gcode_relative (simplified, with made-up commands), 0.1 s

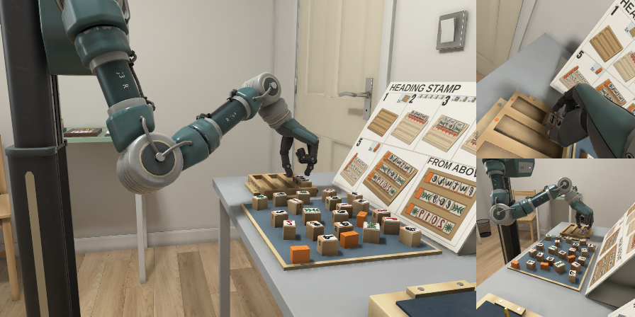R 515 -84 49, 0 3 -100, 100 0 0, 17, tips 15 25 124, 15 69 126, 7 43 74, -10 40 64, -21 39 59. Base. Camera 196 -936 263, 19 96 -20, 98 -19 0

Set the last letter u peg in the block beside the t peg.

G91 G1 X0.5 Y-1.9 Z5.6 A-0.4 B0.2 C-0.5 S16.5
M100 (ring) 0.0 0.0 1.3
